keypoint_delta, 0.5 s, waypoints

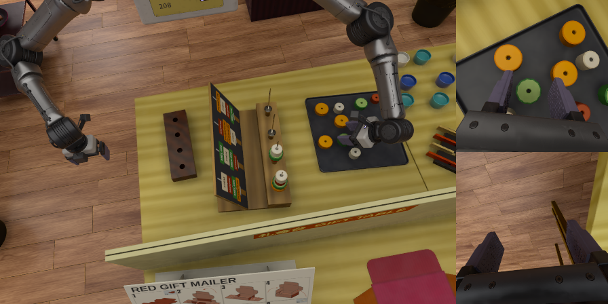R -519 959 428, 0 100 0, 99 0 15, 94. L 360 984 506, -56 74 37, 55 0 83, 54. Base. Camera 1047, -5 91 41, 100 5 0

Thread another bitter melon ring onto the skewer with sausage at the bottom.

R500500500 L499534500498499497504499504 B500500500
